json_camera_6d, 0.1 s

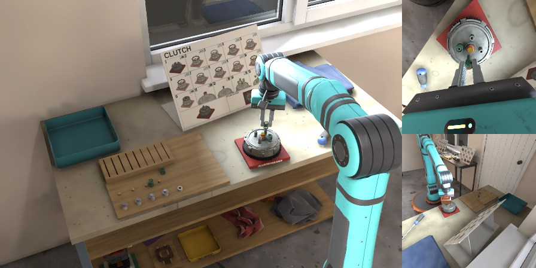R 224 -40 1563, 2 76 65, -99 -7 11, 16. Camera 1103, -2 -76 -65
{"arm": {"position": [0.224, -0.040, 1.563], "rotation": [-0.130, 0.646, -0.752, -0.991, -0.067, 0.114], "gripper": 0.016}}

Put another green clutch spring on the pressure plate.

{"arm": {"position": [0.224, -0.029, 1.572], "rotation": [-0.130, 0.646, -0.752, -0.991, -0.067, 0.114], "gripper": 0.000}}
